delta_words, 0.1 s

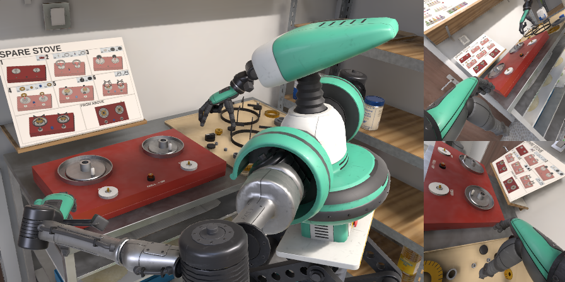R 53 611 1377, -1 100 0, -100 -1 2, 94, tips 15 -8 124, 23 101 126, 6 101 126, -10 40 66, -21 39 60. L -284 608 762, -6 92 39, 13 39 -91, 90, tips 15 6 125, 21 -99 126, 4 -99 125, -12 -100 122, -28 -99 104. Base. Camera 729, 2 44 90, 100 -5 0

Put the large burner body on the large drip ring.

R right 32 down 2 away 8 ccw 9 close 1t500500500i500500500m500500500r500500501l500500500 L right 0t500500500i500500500m500500500r500500500l500499500
